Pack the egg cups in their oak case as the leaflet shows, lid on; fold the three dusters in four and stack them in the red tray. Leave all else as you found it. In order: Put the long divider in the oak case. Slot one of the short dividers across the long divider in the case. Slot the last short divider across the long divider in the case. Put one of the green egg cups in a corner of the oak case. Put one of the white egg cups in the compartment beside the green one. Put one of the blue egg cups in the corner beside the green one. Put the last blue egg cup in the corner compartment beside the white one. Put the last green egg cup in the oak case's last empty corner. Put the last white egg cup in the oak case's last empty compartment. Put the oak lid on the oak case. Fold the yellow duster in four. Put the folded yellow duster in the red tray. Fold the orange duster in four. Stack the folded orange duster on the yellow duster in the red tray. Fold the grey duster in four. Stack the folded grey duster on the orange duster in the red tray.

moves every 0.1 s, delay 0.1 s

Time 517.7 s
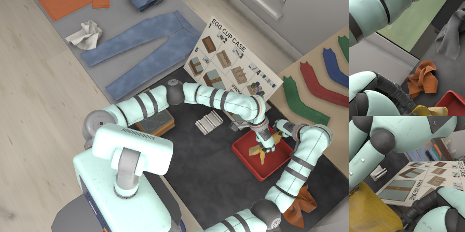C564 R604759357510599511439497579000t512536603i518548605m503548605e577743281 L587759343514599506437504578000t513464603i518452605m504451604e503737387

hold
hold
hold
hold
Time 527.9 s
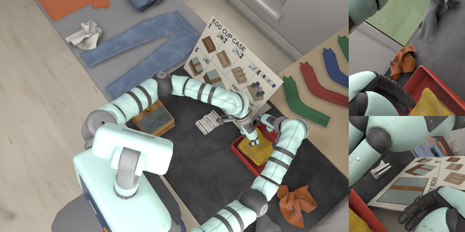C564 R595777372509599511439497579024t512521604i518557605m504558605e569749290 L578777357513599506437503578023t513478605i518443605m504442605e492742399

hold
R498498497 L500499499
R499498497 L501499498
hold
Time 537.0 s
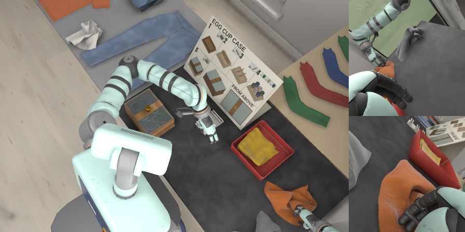C564 R626803285500600504464497593016t513527603i518556605m504556605e572767234 L537775359503600497437504577044t513489605i518432605m504432606e461740416

R499502499t501504499i500496499m500497499
Rt501507499i500495499m500496499
Rt501507498i500495499
R499501500t501511497i500493498m500496499
R499501500t501510497i500493498m500496499
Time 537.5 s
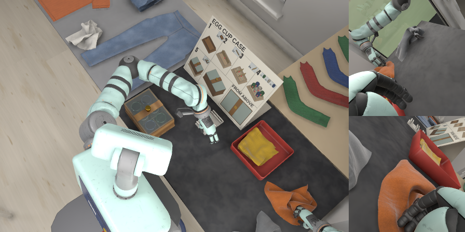C564 R626804285500600504464497593007t513532602i518551604m504553604e572768234 L537775359503600497437504577044t513489605i518432605m504432606e461740416

R499501500m500496499
R498501500t500506498i500496498m500497499
Rt500503499i500497499m500498500
R499501499t500502500i500498500
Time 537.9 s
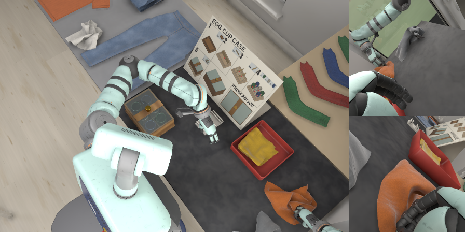C564 R626804286499600504464496593000t513539600i518546603m504548603e572768234 L537775359503600497437504577044t513489605i518432605m504432606e460740416

R499502499t501500501i500499501m500500501
Rt500498501i500500501
R499502499t500497501i500501501m500501501
Rt500498501m500500501
Rt501500500i500500501
R499503500t501502500i500499500m500499500
Rt501508497i499495498m500497499
R499502500t501510496i499495498
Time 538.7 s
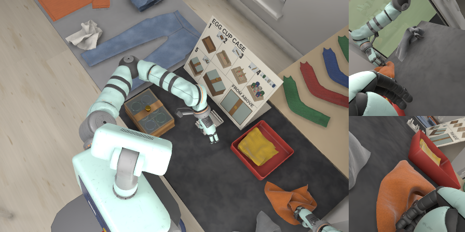C564 R626804286499600504464496593000t513537602i518545604m504547604e572768234 L537775359503600497437504577044t513489605i518432605m504432606e461740416

Rm500497499
R499502500i500495498
hold
R499502500
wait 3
R498497500
R498492501
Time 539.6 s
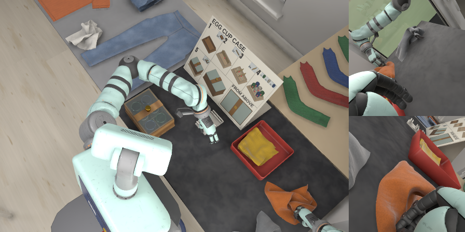C564 R626804286499600504464496593000t512539601i518544603m504545603e572768234 L537775359503600497437504577044t513489605i518432605m504432606e461740416

R498485501i499494498
R497480501500499501500
R496479503499500501500
R496478504499502500500t503508497i500493497m500498499
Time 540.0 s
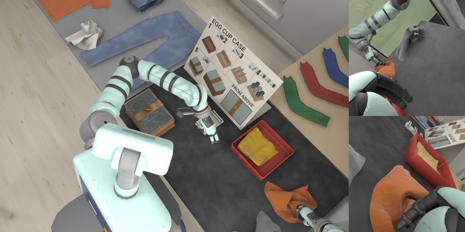C564 R626799287499600503464496593000t512540601i517545604m504545603e573766233 L537775359503600497437504577044t513489605i518432605m504432606e460740416

R496476505500503500500
R495476506501503500500
R495477505501503500500
R495479505500502501500m500498500
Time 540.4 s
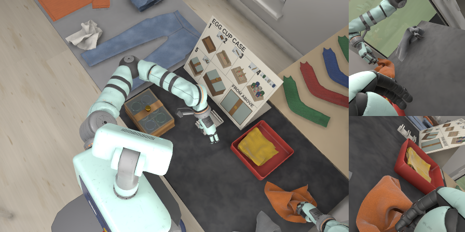C564 R624789289499600503467497594000t512541601i518545604m504544603e574763231 L537775359503600497437504577044t513489605i518432605m504432606e460740416

R496483504500502500500t501493503i500502501m500502502
R497491502500501500500t501495504i500499502m500498502
Rt501497503
Ri500495500m500497500
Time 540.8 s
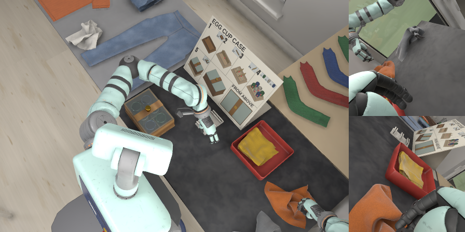C564 R623783291499600503470497595000t512537603i518547605m503545605e575760230 L537775359503600497437504577044t513489605i518432605m504432606e460740416

R498498501t501505498i500494498m500498499
R497498506t501511496i499491496m500496498 B500498497
R496498512500499500500t501505498i499496498m500498499 B500495493
R495499517500498500500t501504499 B500493490
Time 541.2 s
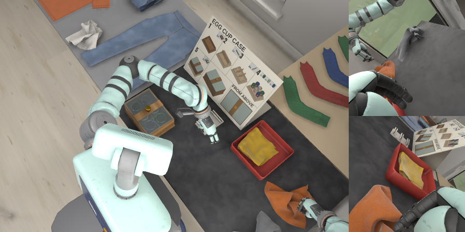C564 R622783291499600503470497595000t512537604i518543605m503542605e575760229 L538775359503600497437504577044t513489605i518432605m504432606e461740416

R493500522500497500500i500497499 B500491487
R491499528500496500500 B500488484
R490498531500496500500 B500486481
R490498533501496500500 B500486479
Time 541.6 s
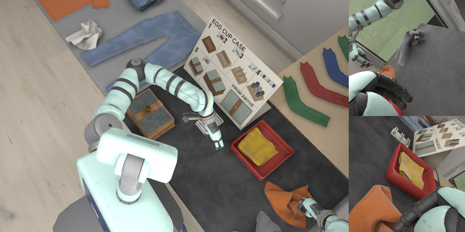C564 R622783292499600502469498595000t512537604i518544605m503542605e577761228 L543775352502600497440504580044t513489605i518432605m504432606e469740412

R489498534501496500500 B499486479
R489498534500496499500 B499486480
R489498532500497499500t500503499 B500486481
R490498530501497500500e501502526 B500487482
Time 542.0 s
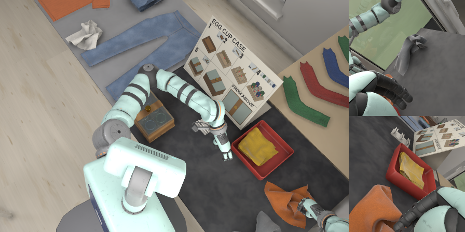C564 R623783291499600502469498595000t512537604i518544606m503542605e579761225 L551775341502600497445504583044t513489605i518432605m504432606e480740406

R493499525501497500500i500497499 B500489485
R494498519500498500500 B500492489
R494497513 B500495492
R496497507 B500497496
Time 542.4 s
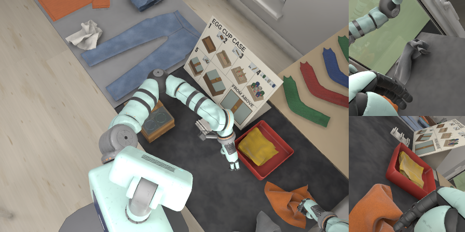C564 R623783290498600502470497595000t512537604i518544606m503542605e579761224 L556775333502600497449503586044t513489605i518432605m504432606e489740401

Ri499497499
R499499500500499500500
hold
hold
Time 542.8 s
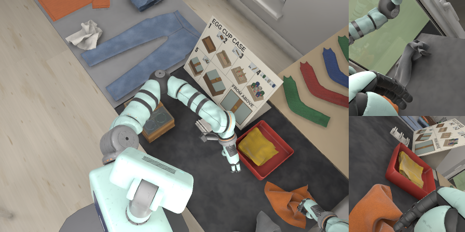C564 R623783290499600502470497595000t512537604i518544606m503542605e580761224 L557775332502600497450504586044t513489605i518432605m504432606e490740400

L500499499
R499499498500498500500t501502499i500498499m500499500 L505499497500501500500
R499500498500496500500t501500499i500499499m500501500 L512499496500502500500t500501500m500499500
R500500497500495500500t500493500i500505500m500507500 L520500494500502500500
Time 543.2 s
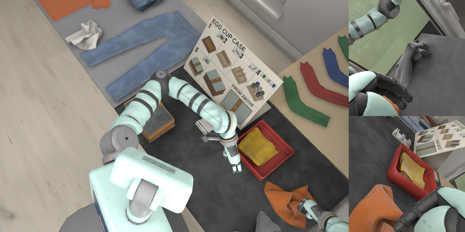C564 R623783290498600502468497595000t512536604i518544605m503542605e580761224 L559775331502600497451504587044t513489605i518432605m504432606e491740399

R500500496500493500500t500496500i500502500m500504500 L525500492500503500500i500499500
R500501496500493500500t500492500i500506500m500508500 L527500491500504499500
R500501496500493500500t500497500i500502500m500503500 L526500491500504499500
R500500496501492500500t500492500i500508500m500508500 L526500492500503499500
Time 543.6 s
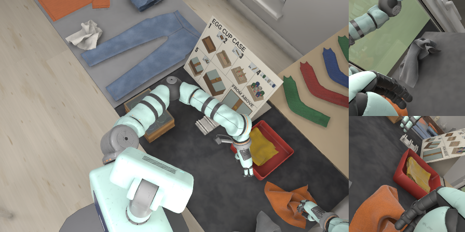C564 R623784289498600502457497590007t512530604i518549605m503550605e581759226 L572776328501600496456504590046t513490605i518431605m504432606e503742392

R500500496501492500500t500497500i500503500m500503500 L526500492501503499500m500499500
R500501496500493499500t501492500i500508500m500507500 L527500491501503499500
R499501496500493499500t501497500i500502500m500502500 L527500491500503500500t500501500i500499500
R499501496500493500500t500493500i500507500m500507500 L526500492500503499500
